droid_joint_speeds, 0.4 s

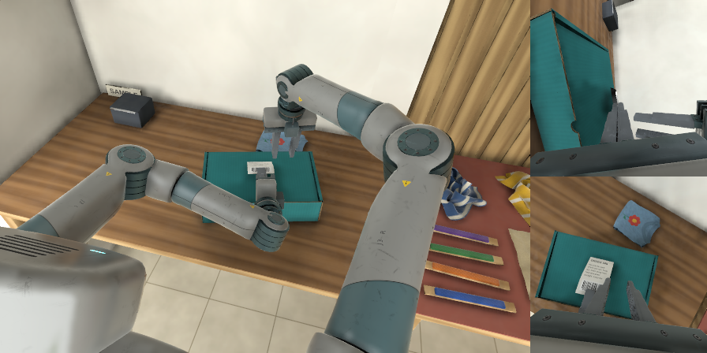R joints 106 17 -107 71 -78 72 30, 773 -81 182, 20 8 -98, 37 -93 0, 38. L joints 81 2 -104 99 9 -112 20, 714 -33 143, 92 30 -24, 23 7 97, 0. Torso joints 648. Base. Camera 12 -185 840, 70 14 -70, 23 -97 3

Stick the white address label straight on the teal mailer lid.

[-0.09, -0.24, 0.00, -0.32, 0.03, 0.06, 0.02, 0.73, -0.03, 0.00, -0.02, -0.01, -0.03, 0.01, 0.02, 1.00, 0.000, 0.000, 0.000, 0.000]
